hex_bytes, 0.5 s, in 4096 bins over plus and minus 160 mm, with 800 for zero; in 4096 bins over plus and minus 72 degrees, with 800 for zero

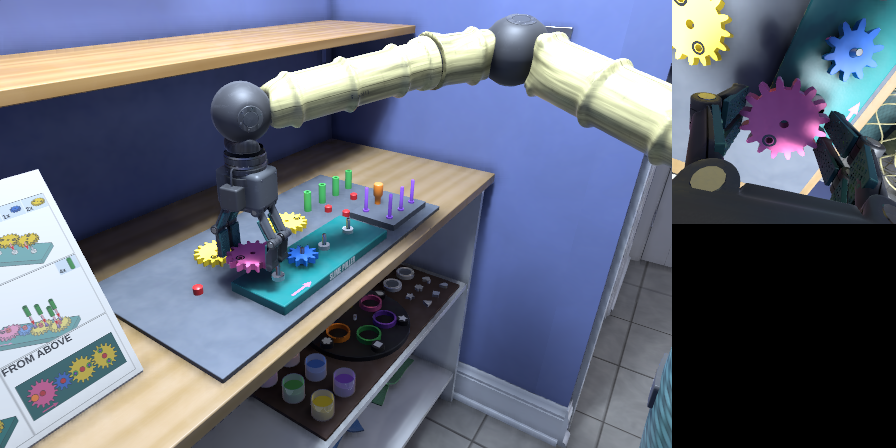R -136 407 704, -1 100 0, 90 1 -43, 81. Base. Camera 491, 0 45 89, 100 0 0

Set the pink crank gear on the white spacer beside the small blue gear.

8B69A98288068066CE5C5800800800
